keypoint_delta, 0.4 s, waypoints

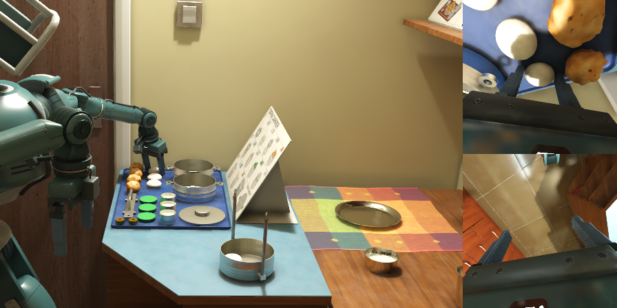R -264 522 1093, 1 100 1, 18 -1 98, 110. L -234 776 2179, 14 97 21, -82 0 57, 56. Base. Camera 797, 1 31 95, 100 -5 0

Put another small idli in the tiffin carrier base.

R500500500 L500500500507500495493500505 B500500500
